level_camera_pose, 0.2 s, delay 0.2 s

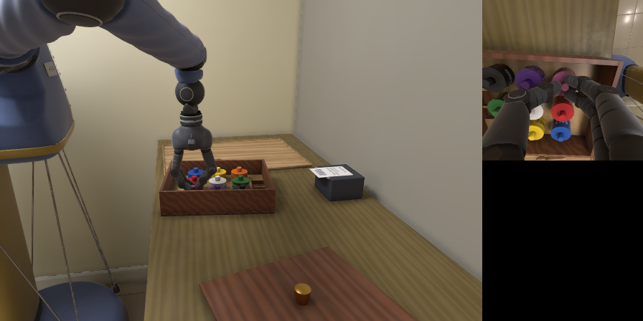R -133 402 909, 0 100 0, -100 0 -6, 4, tips 0 -13 175, 15 12 177, -15 13 177. Base. Camera 475, 0 34 94, 100 -1 0
R467600477500600500400500494004t500500500i500500500m500500500 B500500500

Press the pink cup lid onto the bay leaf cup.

R467601477500600500400500494031t500486502i500514502m500514502
